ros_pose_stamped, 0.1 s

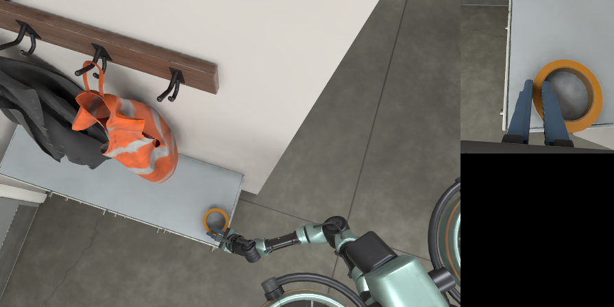R 449 324 27, 52 41 -75, 62 -79 0, 12. Camera 397 261 1689, 17 -9 -98, -45 -89 0
pose: {position: {x: 0.4493, y: 0.3237, z: 0.0270}, orientation: {x: -0.883, y: -0.307, z: -0.337, w: 0.115}}
gripper: {position: 0.0123}

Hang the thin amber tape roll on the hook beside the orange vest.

pose: {position: {x: 0.4537, y: 0.3259, z: 0.0620}, orientation: {x: -0.882, y: -0.306, z: -0.340, w: 0.118}}
gripper: {position: 0.0000}
